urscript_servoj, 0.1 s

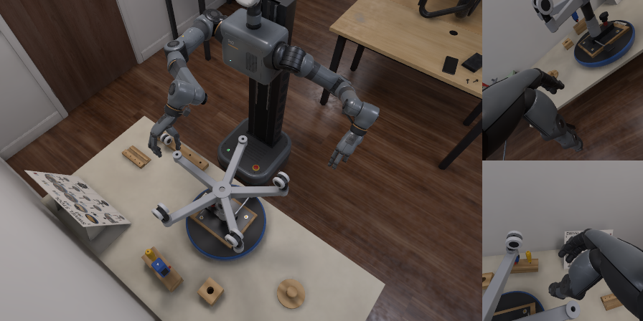R joints 96 15 -61 59 50 -83 103, 731 116 505, 22 38 -90, 84 -54 -2, 53, tips 17 12 123, 27 81 125, 6 81 125, -16 81 121. L joints -38 39 66 123 80 -90 -22, 243 606 324, -1 1 -100, -100 0 1, 96, tips 17 11 122, 29 -103 124, 6 -105 125, -13 -41 67. Torso joints 611. Base. Camera 1108 759 1516, -42 -33 -84, -61 79 -1
servoj([1.6722, 0.2616, -1.0718, 1.0299, 0.8681, -1.4421, 1.8022]) # right
rq_move(115) # right
set_thumb([0.017, 0.012, 0.123]) # right
set_index([0.027, 0.081, 0.125]) # right
set_middle([0.006, 0.081, 0.125]) # right
set_ring([-0.016, 0.081, 0.121]) # right
servoj([-0.6590, 0.6857, 1.1565, 2.1382, 1.4013, -1.5677, -0.3837]) # left
rq_move(0) # left
set_thumb([0.017, 0.011, 0.122]) # left
set_index([0.029, -0.103, 0.124]) # left
set_middle([0.006, -0.105, 0.125]) # left
set_ring([-0.013, -0.041, 0.067]) # left
set_torso([0.611])
set_base([0.000, 0.000, 0.0000])

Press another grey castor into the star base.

servoj([1.6725, 0.2616, -1.0721, 1.0312, 0.8673, -1.4432, 1.8034]) # right
set_thumb([0.016, 0.012, 0.124]) # right
set_ring([-0.015, 0.081, 0.121]) # right
servoj([-0.6594, 0.6844, 1.1575, 2.1382, 1.4017, -1.5674, -0.3848]) # left
set_thumb([0.017, 0.012, 0.122]) # left
set_index([0.029, -0.105, 0.124]) # left
set_ring([-0.013, -0.040, 0.067]) # left
set_base([0.000, 0.000, -0.0927])
